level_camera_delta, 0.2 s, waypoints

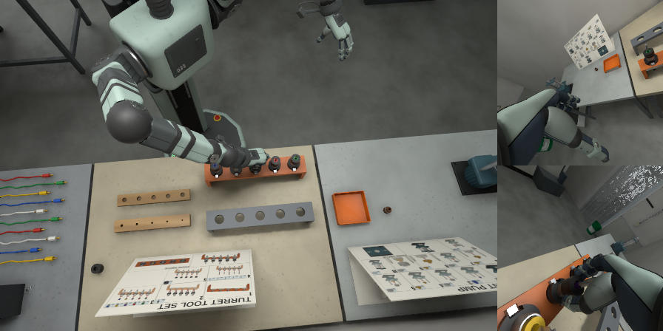R 20 938 351, 0 100 0, 93 0 36, 37, tips 13 15 104, 20 64 105, 5 64 105, -8 34 55. L 262 732 663, 0 100 0, -71 0 71, 81, tips 13 10 103, 18 -89 104, 3 -89 105, -11 -90 102. Base. Camera 1087, 0 94 34, 100 0 0

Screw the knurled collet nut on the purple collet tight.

R500501500500447500500t499499500i500500500m500500500r500500499 L500500500500500500500 B500500500
